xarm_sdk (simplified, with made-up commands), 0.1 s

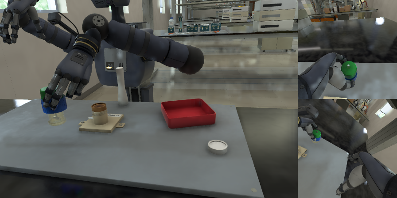R 519 -72 261, 0 0 -100, 100 0 0, 96, tips 15 -12 123, 21 106 124, 4 106 125, -13 107 122, -28 104 102. L 676 161 123, 26 -45 -85, -86 -50 0, 49, tips 14 -13 124, 24 -77 125, 7 -77 125, -10 -43 56, -22 -42 51. Camera 1058 588 301, -86 -38 -35, -39 92 -6
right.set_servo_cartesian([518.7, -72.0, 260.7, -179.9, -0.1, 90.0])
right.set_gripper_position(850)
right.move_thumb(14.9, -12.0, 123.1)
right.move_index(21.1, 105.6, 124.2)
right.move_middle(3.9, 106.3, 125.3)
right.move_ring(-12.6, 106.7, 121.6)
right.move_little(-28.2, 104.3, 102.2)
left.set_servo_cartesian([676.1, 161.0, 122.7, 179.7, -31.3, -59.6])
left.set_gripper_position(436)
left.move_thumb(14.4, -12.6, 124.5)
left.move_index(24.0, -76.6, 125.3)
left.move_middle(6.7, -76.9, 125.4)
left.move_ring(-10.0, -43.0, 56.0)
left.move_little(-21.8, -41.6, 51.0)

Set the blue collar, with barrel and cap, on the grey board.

right.set_servo_cartesian([518.1, -71.5, 261.1, -180.0, 0.0, 90.0])
left.set_servo_cartesian([677.9, 160.5, 90.0, 179.8, -31.7, -59.8])
left.set_gripper_position(301)
left.move_thumb(15.7, -35.3, 121.2)
left.move_index(22.8, -66.7, 123.4)
left.move_middle(6.0, -64.8, 122.4)
left.move_ring(-10.3, -42.5, 56.2)
left.move_little(-21.4, -41.6, 51.0)
